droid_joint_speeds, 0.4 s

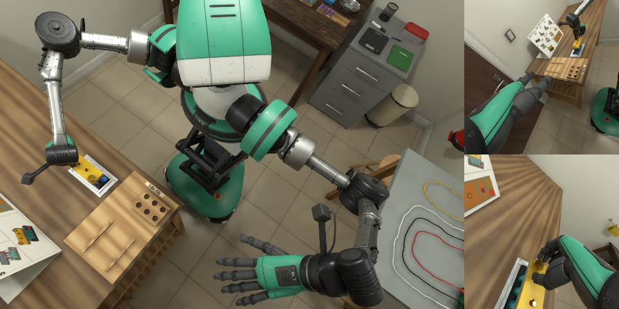R joints 120 42 -125 101 -96 100 -34, 486 -281 955, -1 0 -100, -5 -100 0, 30, tips 15 24 125, 21 69 126, 4 69 125, -12 70 122, -28 71 109. L joints 52 96 -7 102 125 -98 -12, 342 387 1223, -17 -9 -98, -79 61 8, 49, tips 69 -87 87, 34 -146 93, 6 -157 98, -23 -147 95, -49 -123 82. Torso joints 261. Base. Camera 439 268 1798, -39 -15 -91, -62 77 14

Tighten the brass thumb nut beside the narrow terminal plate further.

[0.01, 0.02, -0.01, 0.04, -0.04, -0.02, -0.05, 0.81, 0.000, 0.019, 0.001, 0.001, -0.018, 0.000, 0.000, -0.014, 0.000, 0.000, -0.013, 0.000, 0.000, -0.013, 0.000, 0.01, 0.01, -0.02, 0.00, 0.01, 0.01, 0.00, 0.49, 0.000, 0.000, 0.000, 0.000, 0.000, 0.000, 0.000, 0.000, 0.000, 0.000, 0.000, 0.000, 0.000, 0.000, 0.000, 0.000, 0.000, 0.000, 0.000]
